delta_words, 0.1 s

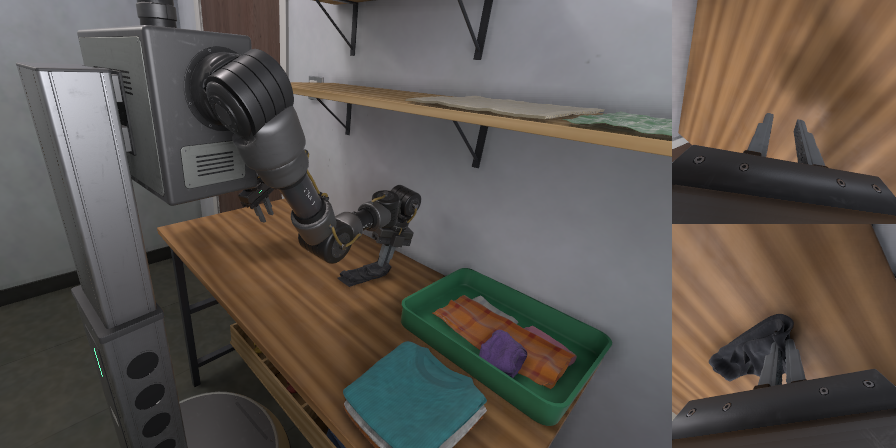R 176 553 953, -19 98 -2, 94 18 27, 7. L -214 485 1116, 26 93 26, -51 36 -78, 30. Base. Camera 585, 2 41 91, 100 -5 0

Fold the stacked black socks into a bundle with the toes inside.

R left 4 up 14 near 1 tipaway 2 ccw 1 tipright 4 close 1 L right 0
